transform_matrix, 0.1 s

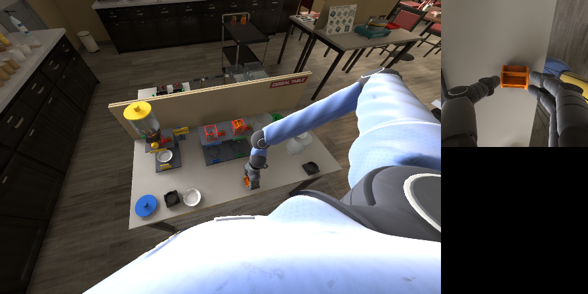R 405 -281 59, 0 0 -100, -100 0 0, 55, tips 0 -40 177, 15 39 178, -15 38 178. Base. Head -15 56. Camera 125 -26 928, 54 -14 -83, -26 -97 0
matrix: -0.002 -1.000 0.000 0.405 -1.000 0.002 -0.002 -0.281 0.002 0.000 -1.000 0.059; gripper: 0.055; thumb: 0.000 -0.040 0.177; index: 0.015 0.039 0.178; middle: -0.015 0.038 0.178
base: 0.000 0.000 0.000
head: -0.260 0.977

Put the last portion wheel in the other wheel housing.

matrix: -0.002 -1.000 0.003 0.405 -1.000 0.002 0.000 -0.281 0.000 -0.003 -1.000 0.056; gripper: 0.037; thumb: 0.000 -0.035 0.176; index: 0.015 0.035 0.177; middle: -0.015 0.034 0.177
